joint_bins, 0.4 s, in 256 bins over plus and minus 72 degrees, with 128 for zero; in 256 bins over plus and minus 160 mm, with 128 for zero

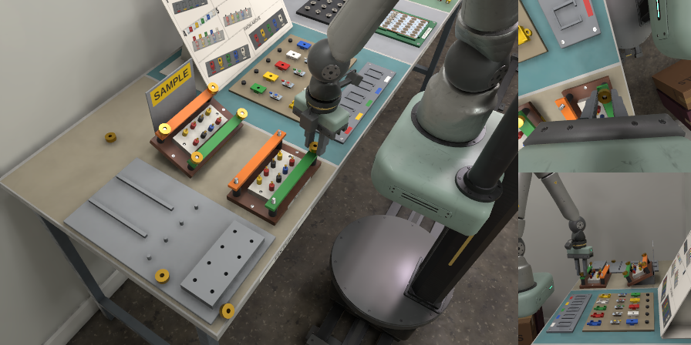R joints -64 15 -20 141 12 26 138, 260 223 72, -1 0 -100, -97 24 0, 24. Torso joints 499. Base. Camera 18 841 755, 34 -54 -77, -84 -55 2

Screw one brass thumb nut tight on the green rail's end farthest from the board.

146 127 149 128 113 127 52 90 128 128 128 128
